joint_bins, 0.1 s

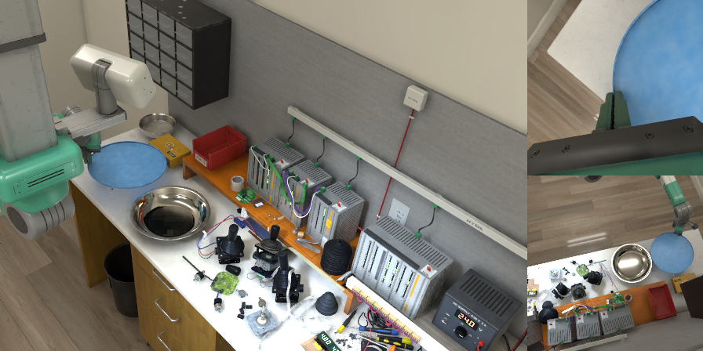R joints -101 80 95 93 113 74 131, 344 480 860, 18 24 -96, 80 -60 0, 2. Torso joints 102. Camera -295 -978 2050, 57 53 -63, 73 -68 8

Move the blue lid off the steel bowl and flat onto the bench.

130 123 130 119 133 124 129 0 127
